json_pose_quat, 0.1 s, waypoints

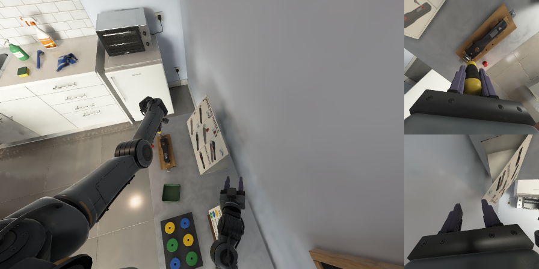R 437 -14 299, 87 19 -46, -35 89 -29, 46. L 542 512 193, -2 1 -100, -99 17 2, 30. Base. Camera 218 31 1011, 44 24 -87, 48 -88 0
{"right": {"position": [0.437, -0.014, 0.299], "rotation": [0.520, -0.232, 0.821, -0.031], "gripper": 0.046}, "left": {"position": [0.542, 0.512, 0.193], "rotation": [0.002, 0.645, -0.764, -0.009], "gripper": 0.030}, "base": [0.000, 0.000, 0.000]}

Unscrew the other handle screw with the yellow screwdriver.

{"right": {"rotation": [0.523, -0.235, 0.819, -0.029]}, "left": {"position": [0.541, 0.513, 0.192], "rotation": [0.005, 0.813, -0.582, -0.008], "gripper": 0.000}}
